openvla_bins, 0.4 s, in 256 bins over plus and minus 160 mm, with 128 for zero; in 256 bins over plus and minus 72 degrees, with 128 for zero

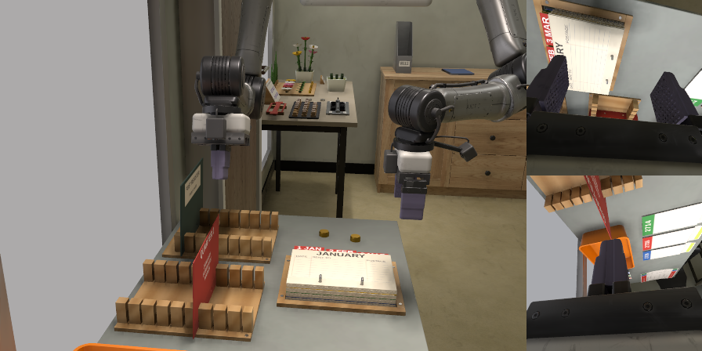R -77 -5 1005, -3 100 -1, 98 2 -17, 0. L 264 47 1027, 0 94 33, -12 32 -94, 94. Camera 593, 0 -95 -32

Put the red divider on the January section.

118 152 129 144 126 126 52 128 128 128 128 128 128 255
